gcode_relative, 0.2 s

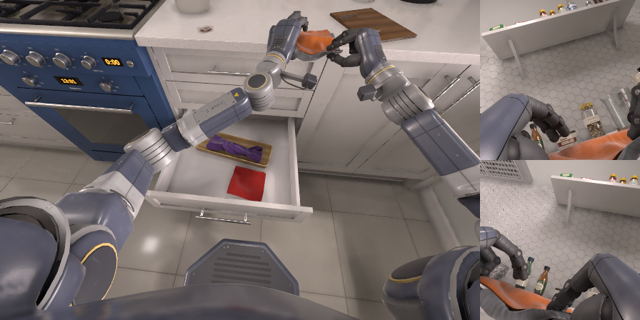R 649 -194 447, 72 56 -41, 48 4 88, 1, tips 13 33 125, 21 48 125, 9 51 127, -10 43 56, -22 42 51. L 680 -107 454, 81 -45 -38, -44 -3 -90, 38, tips 15 -19 125, 24 -71 126, 6 -74 126, -10 -40 66, -22 -39 60. Base. Head 6 57. Camera 103 6 703, 54 5 -84, 10 -100 0

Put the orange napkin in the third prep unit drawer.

T1 G91 G1 X0.0 Y0.0 Z0.0 A0.0 B0.0 C0.0 S0.0
T2 G91 G1 X-2.7 Y-1.2 Z-0.3 A0.0 B0.9 C0.2 S28.3
T2 M100 (thumb) 0.0 -1.1 0.0
T2 M100 (index) 0.0 3.1 0.0
T2 M100 (middle) 0.0 3.7 0.0
